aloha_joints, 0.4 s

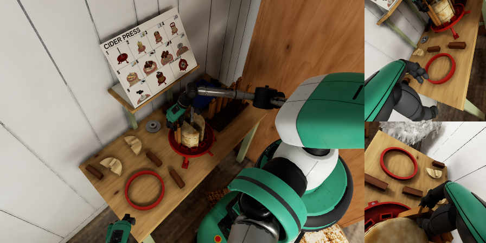R joints 59 14 -58 72 67 -70 -28, 531 34 246, -3 -9 -100, 31 94 -9, 13, tips 14 32 124, 23 59 125, 6 60 125, -10 43 56, -22 42 51. L joints 72 111 -97 99 144 -50 -89, 302 500 261, 9 -8 -99, -68 72 -12, 58, tips 15 -10 124, 24 -83 125, 6 -83 125, -10 -40 66, -21 -39 60. Torso joints 342. Base. Camera 38 474 1168, 43 -42 -80, -71 -71 -1
[1.254, 1.944, -1.694, 1.733, 2.516, -0.876, -1.561, 0.60, 0.015, -0.010, 0.124, 0.024, -0.083, 0.125, 0.006, -0.083, 0.125, -0.010, -0.040, 0.066, -0.021, -0.039, 0.060, 1.033, 0.250, -1.015, 1.253, 1.162, -1.223, -0.482, 0.14, 0.014, 0.032, 0.124, 0.023, 0.059, 0.125, 0.006, 0.060, 0.125, -0.010, 0.043, 0.056, -0.022, 0.042, 0.051, 0.342, 0.000, 0.000, 0.000]

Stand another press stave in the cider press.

[1.254, 1.944, -1.693, 1.733, 2.516, -0.876, -1.560, 0.60, 0.015, -0.011, 0.124, 0.024, -0.083, 0.125, 0.006, -0.083, 0.125, -0.010, -0.040, 0.066, -0.021, -0.039, 0.059, 1.028, 0.248, -1.017, 1.245, 1.160, -1.215, -0.488, 0.16, 0.014, 0.030, 0.125, 0.023, 0.061, 0.125, 0.006, 0.062, 0.125, -0.010, 0.042, 0.056, -0.022, 0.042, 0.051, 0.342, 0.000, 0.000, 0.000]
